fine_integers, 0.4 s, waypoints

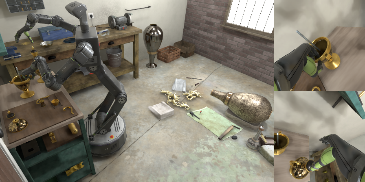R 537 -180 1207, 9 -1 -100, 99 -10 9, 96, tips 15 -12 123, 21 106 124, 4 106 125, -13 107 122, -28 104 102. L 544 23 948, 18 -1 -98, -98 -2 -18, 0, tips 17 -35 106, 19 -55 108, 6 -45 62, -10 -43 56, -22 -42 51. Base. Camera -20 1547 1785, -19 -79 -58, -97 24 0
53749,-18010,120700,22764,20611,920,9600,1497,-1206,12306,2109,10567,12423,396,10635,12531,-1254,10672,12161,-2815,10438,10221,54361,2335,94814,-21481,21186,-2098,36,1730,-3480,10637,1862,-5485,10845,619,-4547,6239,-993,-4297,5575,-2192,-4216,5055,0,0,0

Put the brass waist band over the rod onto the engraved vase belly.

53733,-18004,120708,22758,20605,911,9600,1492,-1200,12307,2112,10562,12425,393,10631,12533,-1256,10666,12164,-2816,10434,10224,54359,2294,94283,-21457,21165,-2160,0,2216,-5798,9027,2429,-3303,9098,620,-4550,6233,-1005,-4318,5563,-2156,-4217,5045,-3,-14,1
